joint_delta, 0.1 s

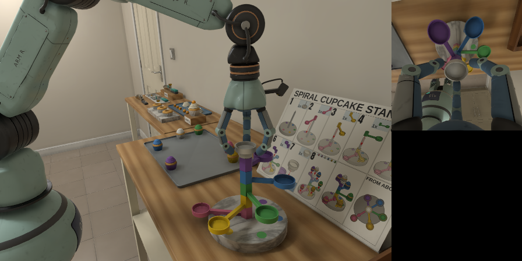R joints 31 28 82 3 65 97, 478 -279 1096, 0 0 -100, -63 -78 0, 55, tips 0 -36 147, 31 18 147, -31 18 147. Torso joints 314. Base. Camera 140 -759 1344, 39 86 -33, 90 -44 -8

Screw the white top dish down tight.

R502500500504500222501t500500500i500500500m500500500 B500500500
